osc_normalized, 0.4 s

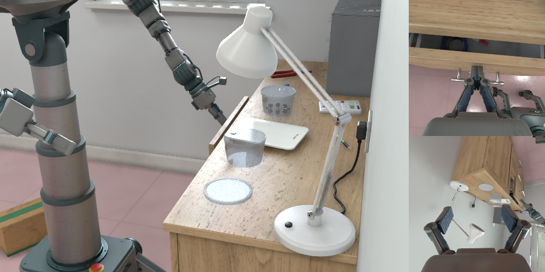R 317 -426 459, 57 48 -67, -76 62 -20, 96. L 378 426 171, 63 4 -78, 5 -100 0, 0. Camera 833 -1141 848, -29 86 -41, 95 31 -2

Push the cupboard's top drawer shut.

[-0.001, 0.000, 0.000, 0.000, 0.000, 0.000, -1.00, 0.207, -0.001, 0.000, 0.000, 0.000, 0.000, 1.00]
